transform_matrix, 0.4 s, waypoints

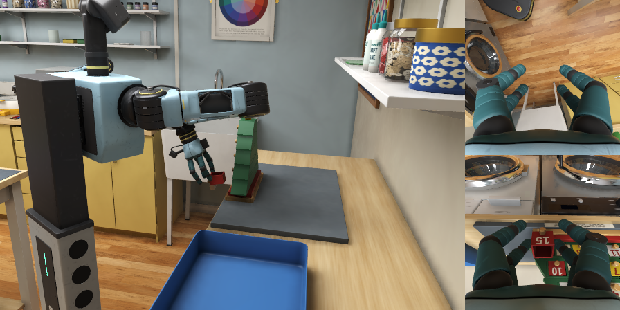R 327 -174 964, 21 -36 -91, 85 52 -1, 48, tips 18 -32 131, 19 32 131, -19 26 133, -19 -25 133. L 303 400 1081, -1 0 -100, -30 95 0, 50, tips 19 33 131, 19 -33 131, -19 -33 131, -19 33 131. Base. Camera -518 -1037 1417, 72 63 -30, 67 -75 2
right matrix: -0.479 0.852 0.214 0.327 0.771 0.524 -0.363 -0.174 -0.421 -0.009 -0.907 0.964; gripper: 0.048; thumb: 0.018 -0.032 0.131; index: 0.019 0.032 0.131; middle: -0.019 0.026 0.133; ring: -0.019 -0.025 0.133
left matrix: -0.954 -0.298 -0.007 0.303 -0.298 0.955 0.001 0.400 0.006 0.003 -1.000 1.081; gripper: 0.050; thumb: 0.019 0.033 0.131; index: 0.019 -0.033 0.131; middle: -0.019 -0.033 0.131; ring: -0.019 0.033 0.131
base: 0.000 0.000 0.000

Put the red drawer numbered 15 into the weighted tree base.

right matrix: -0.577 0.770 0.270 0.335 0.699 0.638 -0.324 -0.179 -0.422 0.002 -0.907 0.950; middle: -0.019 0.012 0.130; ring: -0.019 -0.012 0.130
left matrix: -0.955 -0.298 -0.006 0.303 -0.298 0.955 0.002 0.400 0.005 0.004 -1.000 1.081; gripper: 0.049
